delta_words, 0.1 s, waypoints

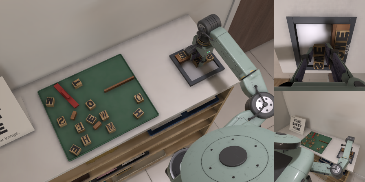R 271 1186 762, 0 100 0, -48 0 88, 35. Base. Camera 1226, -1 89 45, 100 1 0

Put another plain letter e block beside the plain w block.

R right 1 down 2 tipaway 0 close 35 B499500500
